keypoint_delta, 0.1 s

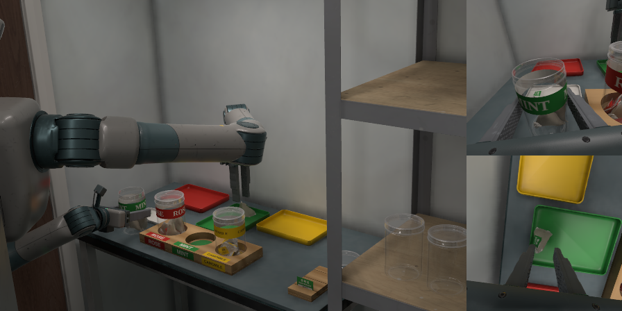R -20 789 1969, 0 100 0, -63 0 -77, 37. L -348 800 1912, 44 27 85, 89 0 -46, 79. Base. Camera 871, -2 32 95, 100 6 0

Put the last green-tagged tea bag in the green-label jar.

R502501500501499501500500502 L500500500488500507513500494 B500500500
